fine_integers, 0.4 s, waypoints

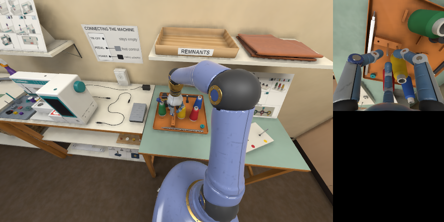R 483 165 911, -1 0 -100, 97 -23 -1, 26, tips 0 -21 147, 18 10 146, -18 10 147. Base. Camera 16 160 1470, 64 7 -77, 11 -99 0
48293,16507,91096,-24621,-19476,152,2589,0,-2116,14690,1809,997,14614,-1835,1025,14654,0,0,0

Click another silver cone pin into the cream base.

48100,16414,85061,-24623,-19483,137,2565,0,-2102,14643,1743,981,14624,-1772,1061,14684,-10,-5,-7
